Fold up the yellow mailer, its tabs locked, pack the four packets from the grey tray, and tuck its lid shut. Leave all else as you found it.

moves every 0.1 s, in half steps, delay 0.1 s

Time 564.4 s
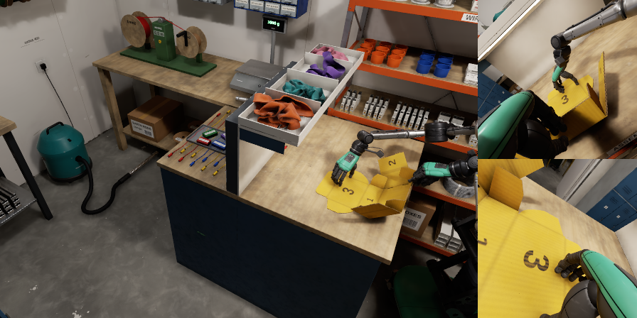C539 R627775556503600502422503438067t515505624i521588625m505588625r488588622l473590609e725721581 L686735512483598511582521446004t516466624i521449626m504447625r488444622l472410609e709736419

Lt500497500r500504500
Rm499501500 Lt500497500m500501500
L494506503t500496500
L487512509
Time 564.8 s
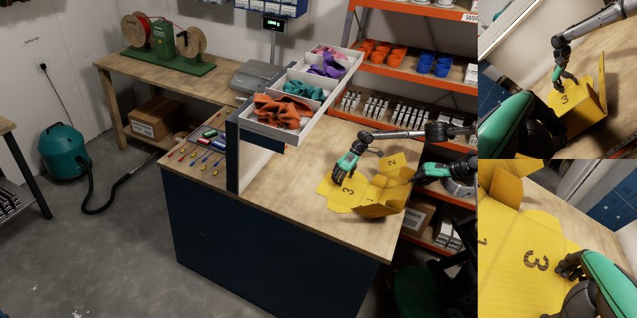C539 R627775556502600502422503438067t515505624i521588625m504588625r488588622l473590609e725721581 L686735512483598511582521446000t515463624i521450626m504450625r488449622l472410609e710736419

L476512516t500496500
Rm499501501 L468506521t500496500
Ri499500500 L461496526t500497499i499502499m500501500
L459486528t502484493i499510496m500504498e480480522
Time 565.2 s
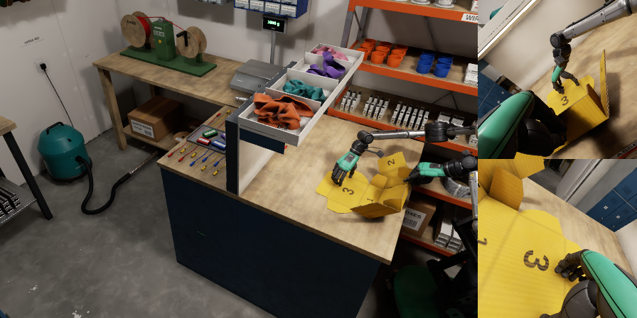C539 R627775556502600502422503438067t515505624i521588625m504588625r488588622l473590609e725721581 L680737516483598511582521446000t515460625i521449626m504450625r488449622l472410609e708735422

L457482528t503479491i499512495m500505497
L455480529t502489496i499507497m500502499
Ri501500500 L457484530t501499500i499503499m500499500
L457486530t501500500i499502499
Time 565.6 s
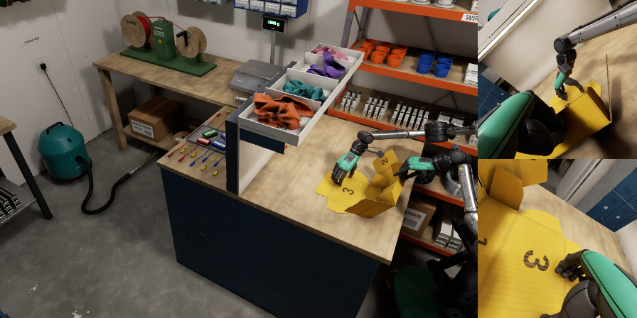C539 R627775556502600502422503438067t515505624i520588625m504588625r488588622l473590609e725721581 L672734521483598511582520446000t515456623i522449626m504451624r488449622l472410609e705731426

L455492529
Rm500501500 L455500529m500501500
L457510528t500498499
L459518526i500502499
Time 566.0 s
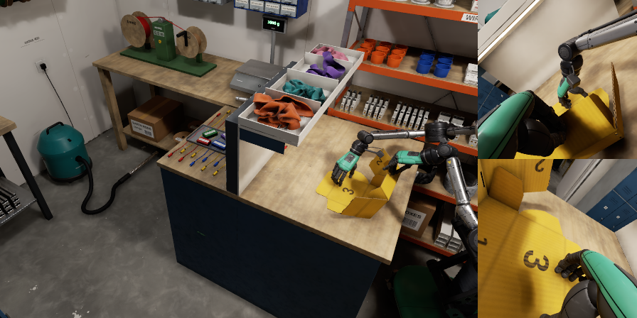C539 R627775556502600502422503438068t515505624i521588625m504588625r488588622l473590609e725721581 L662733528483598511582520446000t515459624i521449625m504450625r488449622l472410609e702727434

Rm500501501 L466526520
L474532515
Ri499499500m500501501 L485532508
L494528503
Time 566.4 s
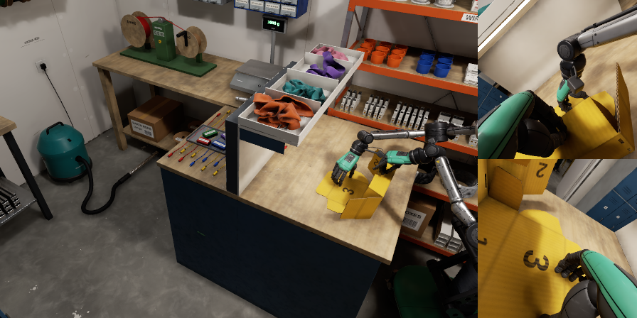C539 R627775556502600502422503438068t515505624i521588625m504588625r488588622l473590609e725721581 L656738532483598511581521446000t514458623i521449625m504451625r488449622l472410609e703727436

L500522500t502485494i499510496m501504498
L502520498t505472485i498519491m501509495l500501500
Lt507465479i497524488m501512494l500502501
Lt507467479
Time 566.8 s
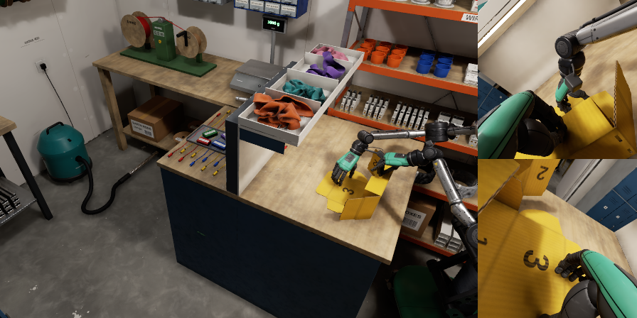C539 R627775557502600502422503438067t515505624i521588625m504588625r488588622l473590609e725721581 L655739533482598512581522446000t514454622i521449625m504450625r488449622l472411609e703727436

Lm501511494l501502501
Lt507469480l501501500
R500504502 Ll501500500
R501494508
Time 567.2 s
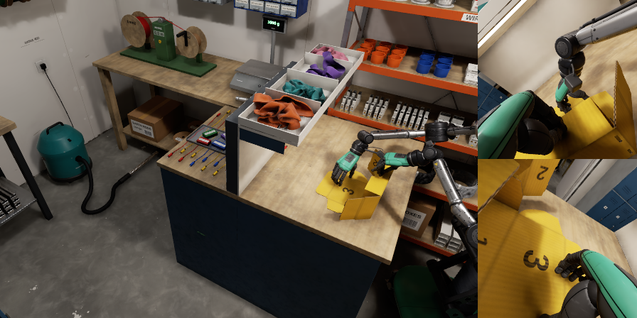C539 R627775556502600502422503438067t515505624i521588625m504588625r488588622l473590609e725721581 L655739533482598512581522446000t513451621i521449625m504450624r488450621l473414610e703727436

R504482519500500500500
R512462541494498501500 Lt506473482i498521489m501510495
R523448563489496505500m500499499 Lt505480488i498516493m501508497l500499500
R538444580483494508500 Lt503488493i500512495m501505498l500498500
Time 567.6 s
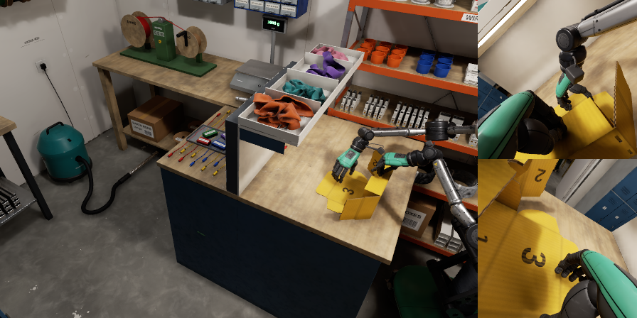C539 R628771561502600501422502437068t515505624i521588625m504589626r488588622l473590609e727720583 L655739533482598513581522446000t513451621i521449625m503450624r488450622l472412610e703728436

R549450590477494510500 Lt502496497i501507498m501503500
R556456597475492511500 Lt501504500i500502500m500500501
R562460597473492511500 Lt500506501i498499500m500499501
R569464590473490511500 Ll500501500
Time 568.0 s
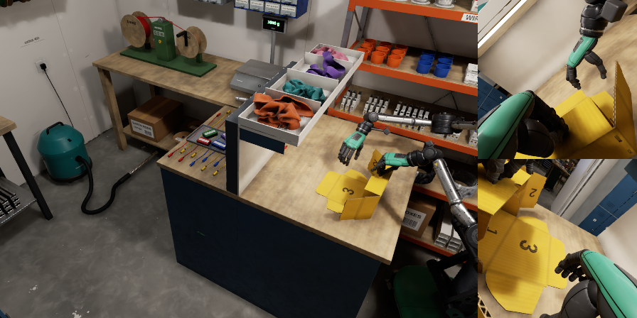C539 R638760578494599486425486435067t515505624i521588625m504588625r488588622l473590609e738717593 L655739533482598512581522446000t514455621i523450626m503450624r488449622l472411609e703727436

R574472576473490511500 Lt501495499i499503499m500501501
R587484550470490513500 Lt503480491i498511495m501505498l500502501
R599494519468490513500e584498523 Lt506467481i497519489m501509495l500503501
R604506487468490513500e595502516 Lt506468480i497520489m501510495l501502501
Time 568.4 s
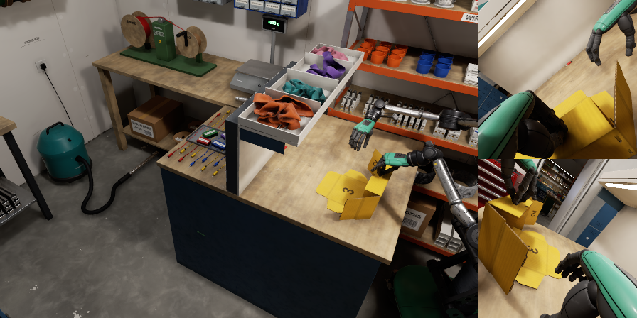C539 R656753594485592463433463435067t515505624i521588625m504588625r488588622l473590609e756715600 L655739533482598512581522446000t514453620i523451625m503451624r488450622l472412610e703727436

R601516463468490513500e594514502 Lt506471482l501500500
R589528441471490511500e584528489 Li498521489
R572534431475492509500 Lt508473483i498521489l500499500
R551530439481494506500
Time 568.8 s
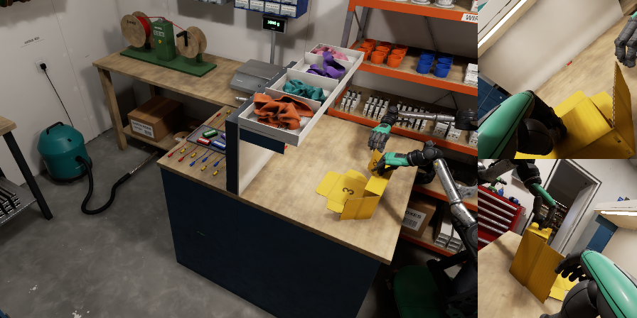C539 R676755584479580444442444441067t515505624i521587625m504588625r488588622l473590609e774720598 L655739533482598512581522446000t512448619i521451625m502450624r488450622l472412610e703728436

R535522455488494503500
R516512478492496501500 Lt506480488i498517492m503508497l501499500
R505504492 Lt504488493i499512495m503506498
Lt502496497i500508498m502504499l500498499
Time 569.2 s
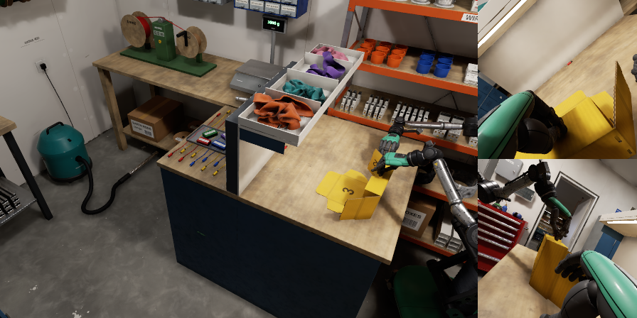C539 R682759576478574437446437444067t515505624i521587625m504588625r488588622l473590609e779723595 L655739533482598512581522446000t513447619i522451625m503450625r488450622l472412610e703728436

Lt500504500i499503499m501503499
Lt498510502i497497501m500501500l500499500
Ll500501500
R498502502 Li500498501m500501501
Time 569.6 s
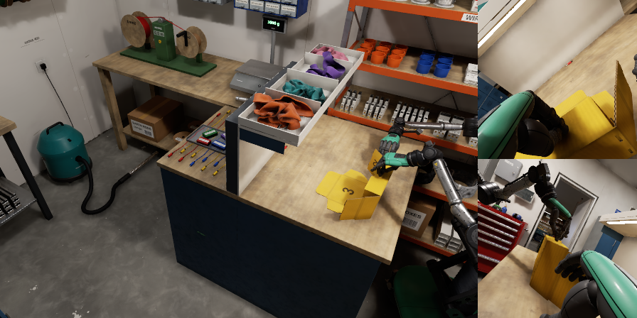C539 R682759576479574437446437444067t515505624i521587625m504588625r488588622l473590609e779723595 L655739533482598512581522446000t514450619i523451625m503450624r488449622l472410609e703727436

Lt499508502
Lt498508502i501498501l500501500
Lm500500501
R500502500 Li501497501
Lt497507502i501497501
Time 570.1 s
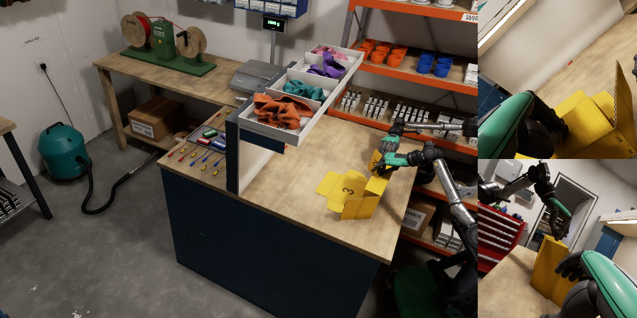C539 R682759576479574437446437444067t515505624i521587625m504588625r488588622l473590609e779724595 L655739533482598512581522446000t514452618i524451625m503451624r488449622l472413609e703727436

R492500499502500498500
R480500500505498494500 Lt497508501i501497501
R462500500505498488500 Li502497501
R444500500506498483500 Li502496501
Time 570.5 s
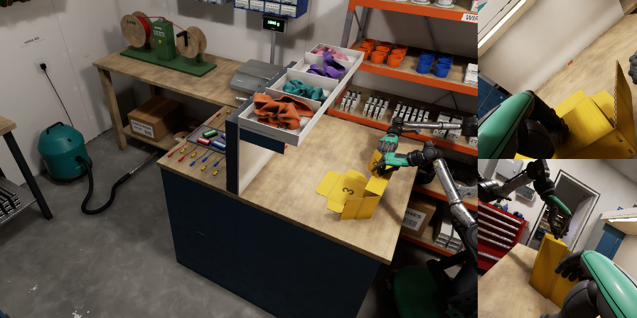C539 R678759576483577438444441442067t515505624i521587625m504588625r488588622l473590609e774723596 L655739533482598512581522446000t514453617i524451625m503452624r488449622l472413609e703727436

R434502495502498480500
R433508487492500481500
R438514477482504482500
R441518469474506483500
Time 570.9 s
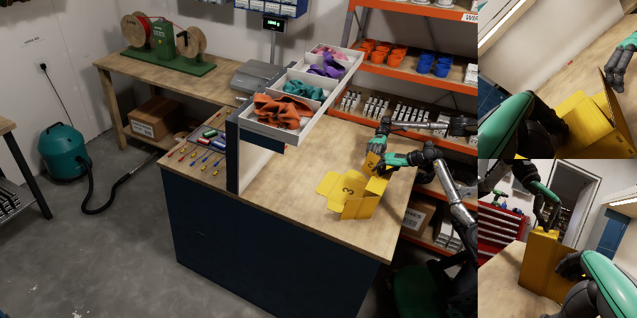C539 R665761573494575434436446445067t515505624i521587625m504588625r488588622l473590609e758725594 L655739533482598512581522446000t514455617i524451625m504452624r488449622l472413609e703727436

R448522462473508487500
R452522457477508489500
R461520456483506494500e469518472
R469518454488506501500
